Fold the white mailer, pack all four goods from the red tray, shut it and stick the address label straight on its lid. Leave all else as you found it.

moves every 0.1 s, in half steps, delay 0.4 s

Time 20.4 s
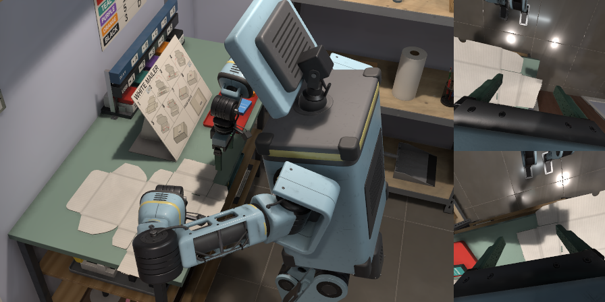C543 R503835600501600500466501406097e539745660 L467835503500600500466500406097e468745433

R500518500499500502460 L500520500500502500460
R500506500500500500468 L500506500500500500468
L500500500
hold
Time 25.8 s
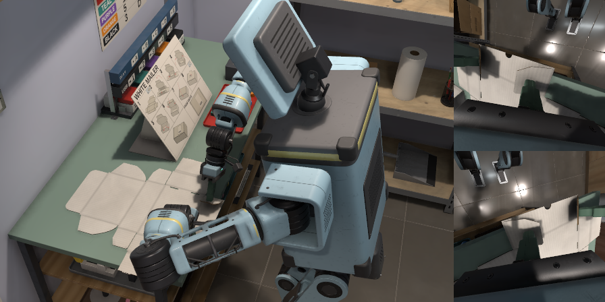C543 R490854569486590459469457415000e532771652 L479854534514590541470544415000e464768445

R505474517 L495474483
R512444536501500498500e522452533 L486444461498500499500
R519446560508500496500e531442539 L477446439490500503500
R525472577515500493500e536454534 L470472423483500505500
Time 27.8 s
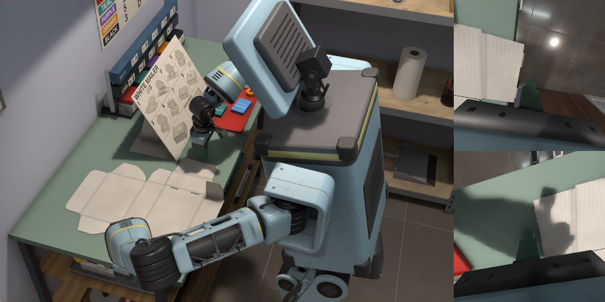C543 R484855628500600499466499406000e540759660 L437856492500600500467500406000e466757436

R492522499 L508522507
R492520497e487506489 L505522508
R496512494 L502514507
R496508492 L504506508
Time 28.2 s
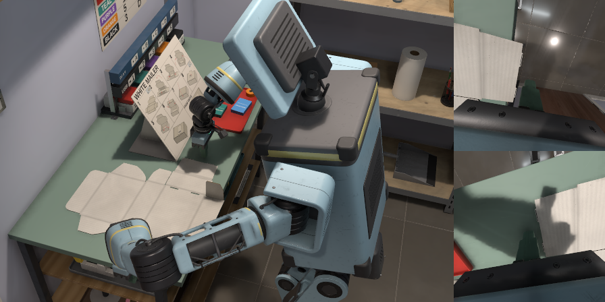C543 R484856628500600500466500406000e540759660 L437856492500600500467500406000e466757436

R498508489 L505502510
R495506483498498499500 L503498514500498500500
R493504478498496499500 L502498513
R495500479 L500494506
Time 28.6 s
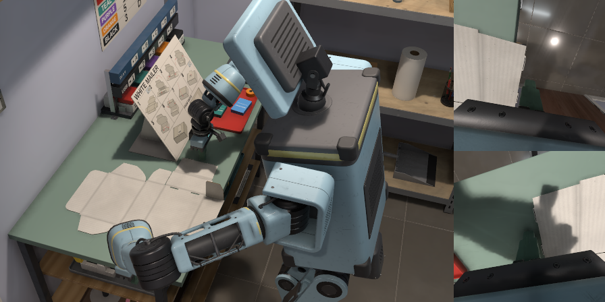C543 R482859628500600500466500406000e537760658 L438860494500600500467500406000e466760439

R497494486496498501500 L499488502502500501500
R499488496490500505500 L499484502510500497500
R499482496480500508500 L502482505519500494500
R498478493474500508500 L504480508527500491500
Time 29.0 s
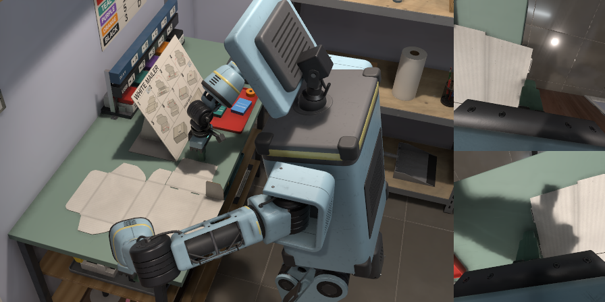C543 R481859626500600501467501406000e536760657 L439860497500600500467500405000e465760440

R496474488471500509500 L505476510529500489500
R492468480468500512500 L506470519532500488500
R491462471464500512500 L511464529534500487500
R487462459464500512500 L515462541536500488500
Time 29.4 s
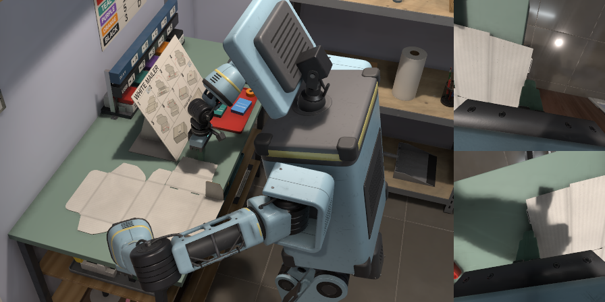C543 R481856625497600491467490406000e542760661 L439856497503600509468510406000e468759434

R482468449466500513500 L518468551536500490500e509508486
R481484446473500509500 L519486554529502491500e499510502
R481498453483500507500 L518502551517500493500
R483508452490500503500 L518512551510500497500
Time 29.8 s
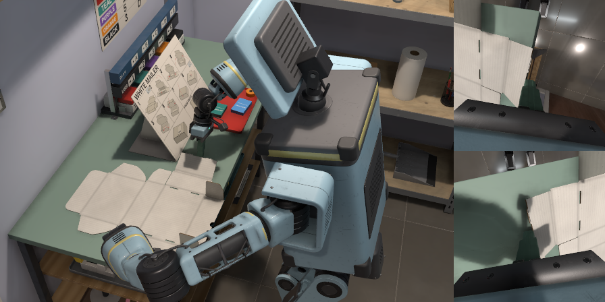C543 R480848621489594468469466411000e550762665 L440848500511594532470534411000e472760427

R484518450 L521524552
R483522452503500499500e458504476 L521528552496500499500
R484518456507500498500 L519524547493500502500
R493504485507500498500 L506510519493502502500
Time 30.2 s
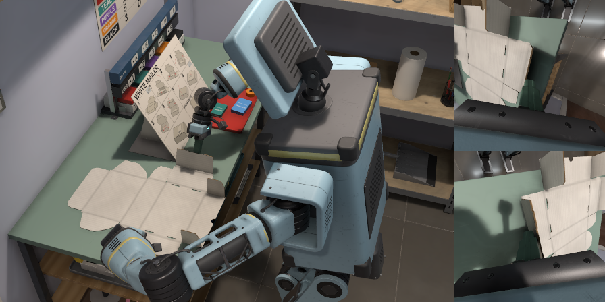C543 R476845610483586452472449419000e549765664 L443845511515586548472551418000e471762428

R508492520505500498500 L494492481493502502500
R520488556510500497500 L482488443490500505500
R525494579515500495500 L473496422485500505500
R511506587522500491500 L453504424476500506500e503480491
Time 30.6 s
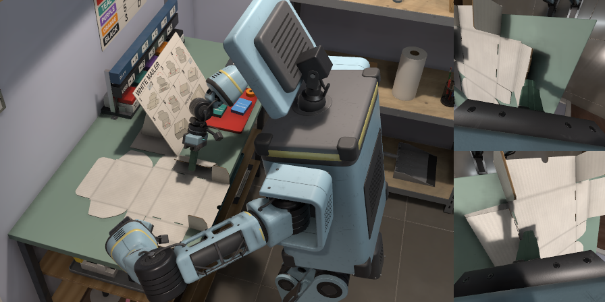C543 R473849601484587454471451418000e542766660 L447849520515587547472549418000e468763434

R487512584529498491500 L438510442471500509500e487480519
R453508564529500496500 L423506478473498516500e478484539
R429500543530502500500 L418500509478498520500e469488557
R420498520530502505500 L426498533479498522500
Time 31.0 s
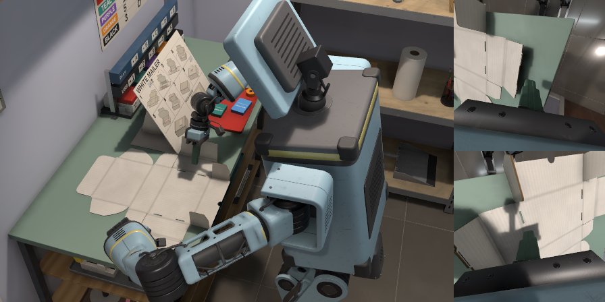C543 R477848614487592462469460414000e546762664 L442848508513592538470540413000e470760430

R424506498530502505500e427490442 L440504548479498522500
R438516465530502505500e425492432 L472514564479498522500
R457522442528502506500e433498433 L501520573480498520500
R480520455518500504500 L511518546489498513500
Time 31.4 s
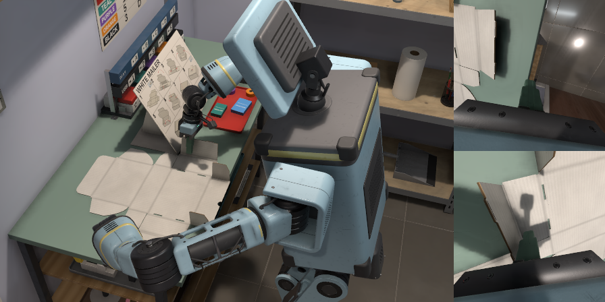C543 R466848626489598483468481407000e535760657 L426849505501598520468520407000e464757442

L504502518
L502500501499500502500
hold
hold
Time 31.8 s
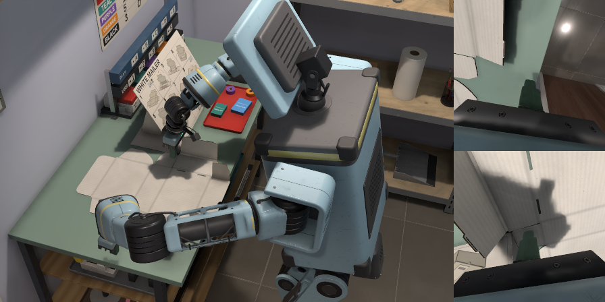C543 R454852619486599504467499405000e522759645 L422852518486599506467501406000e459756458

R506504472497498490500 L494500475504500495500
R512510449493498483500 L489498447508500490500
R514520443494496481500 L488500434510500489500
R512528455494496481500 L489500436510500489500
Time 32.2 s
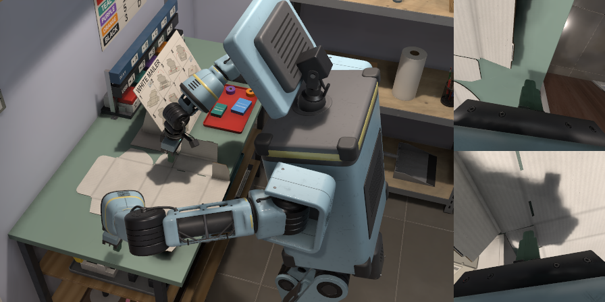C543 R454852618485599505467500405000e522759644 L422852519485599505468500405000e459756458

R506528477496498488500 L500502441510500491500
R503522492 L514504443510500491500
R497512480 L532506452510500489500
R491512461 L544508461509498488500
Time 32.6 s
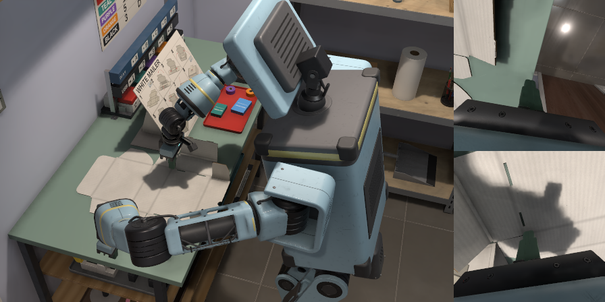C543 R456854610495600502469500405000e519762640 L420852510490599510468506406000e461757450

R489512449 L553512472509498488500
R487512448 L556510480510500489500
R489512447 L557510482510500491500e522500461
R489512447 L555508484508500490500
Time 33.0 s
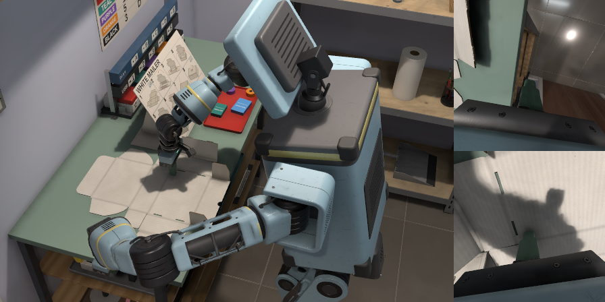C543 R456858604500600500470500405000e516765634 L424853497498598518469517406000e467759435

R487512447 L534506489505500493500
R489512449
R495512466
hold
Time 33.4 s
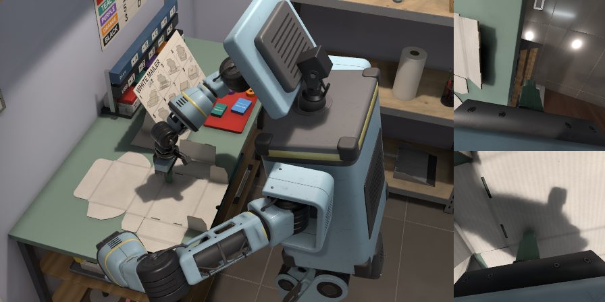C543 R453858595500600501470501405000e512767627 L437855492506597525471525408000e472759426

hold
hold
hold
hold
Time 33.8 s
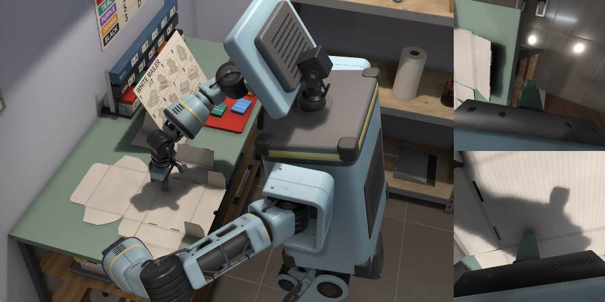C543 R451858587500600500470500405000e510768622 L439855491508596526472527408000e473760425

hold
L497500501
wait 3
R496512475
R492510457
R491510448
R490510450
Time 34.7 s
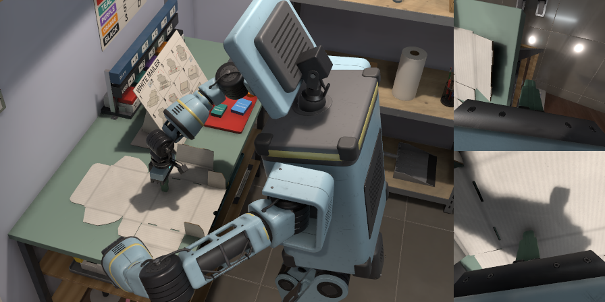C543 R451858587500600500470500405000e510768622 L439855491508596526471527408000e473760426

R490510450 L498500499
R490510450
R490510452
R491510454
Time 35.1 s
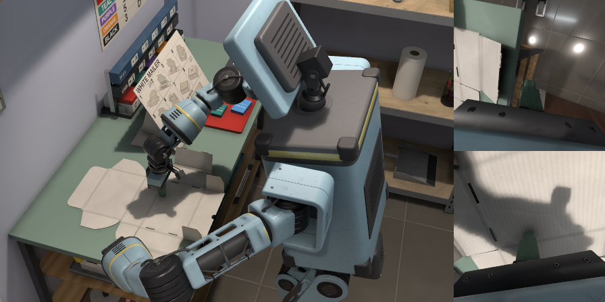C543 R449858578500600500470500405000e508769615 L439855491508596526472527408000e473760426

R496510469
R497500503500500500510
R497500503500500500505
hold
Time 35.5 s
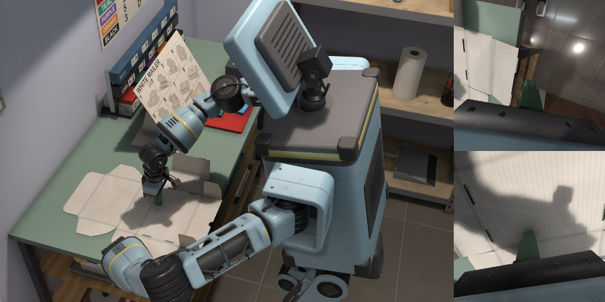C543 R447858569500600500470500405000e506771608 L439855491508596526472527408000e473760426

hold
hold
R500506500 L500514511503502499500
R500510500 L500526523505502498500
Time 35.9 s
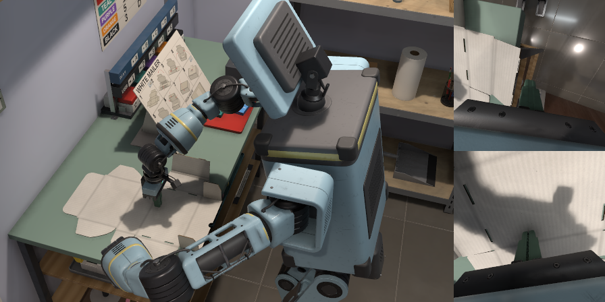C543 R447858570500600500470500405000e506771608 L439855491508596526472527408000e473759425

R500510500 L502518529508500496500
L504500529512500496500
L507486528519500494500
L509476529524500494500
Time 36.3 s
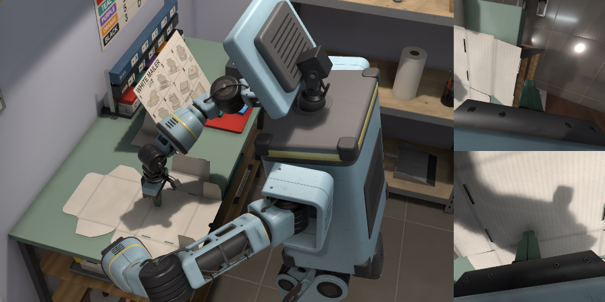C543 R447858570500600500470500405000e506771607 L439858493509596528471529409000e472761428

L512468538522500493500
L515468546519500494500
L514474550515500495500
L514482550
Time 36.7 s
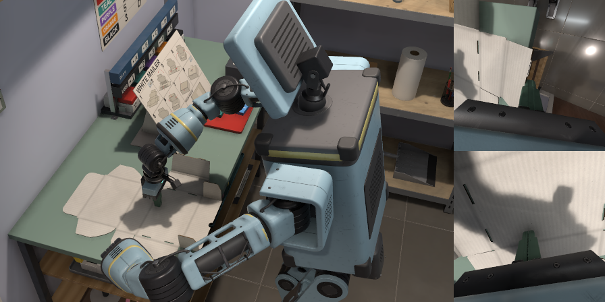C543 R447858570500600501470500405000e506771607 L440855499512591540472542413000e473763426

L514488550e483492524
L515494552e482494527
L514506550497502501500e479498535
L513512545495502502500
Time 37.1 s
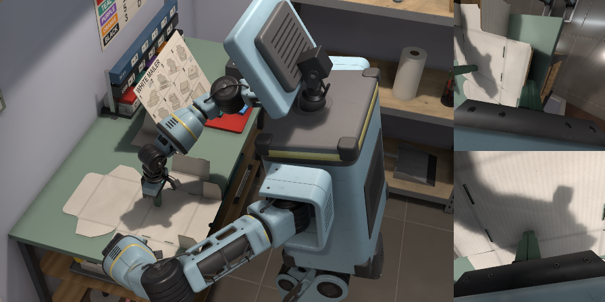C543 R447858570500600501470500405000e506771607 L444849508515586548474551418000e472764427

L504502518495500502500
L493490483494500500500
L482488445490500503500
R501504504 L471496421485500505500
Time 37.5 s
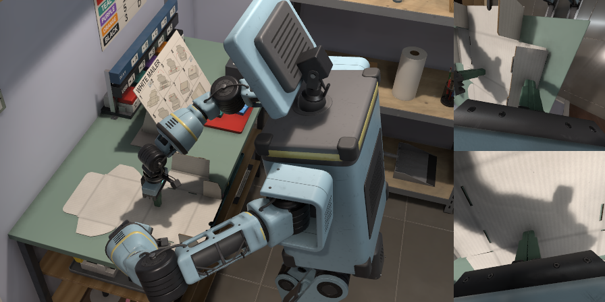C543 R447858570500600500470500405000e506771607 L446849517515587547473549417000e469763432

R495480532501500503500 L454506422476500506500
R488456564502500505500 L441510440471500509500e490482516
R489460572501500504500 L444506473478500509500e480484531
R497488563499500504500 L451504499484498509500
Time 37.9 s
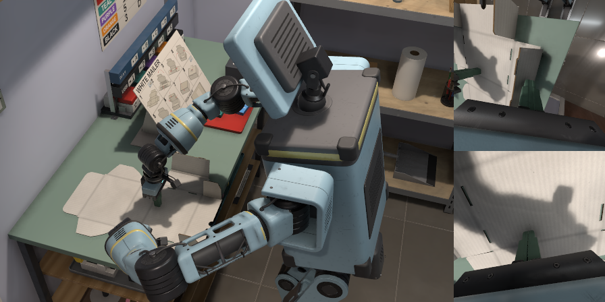C543 R447858570500600500470500405000e506771607 L445848511513590542472543414000e469761431

R500502558501500503500 L457506508487498508500
R499498557501500503500 L455502512488500509500
R503504556501500503500 L460506515488500509500
R509508558501500503500 L467508522488500509500
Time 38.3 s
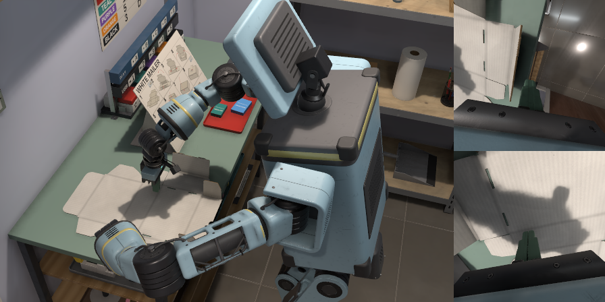C543 R445852584497600501470500405000e508766619 L432850501507597525471525408000e467757434

R509506558501500504500 L470506525490500509500
R509506557501500504500 L472508526490498509500
R514506556501500503500 L487512531488498509500
R516508555501500503500 L502514537488500509500
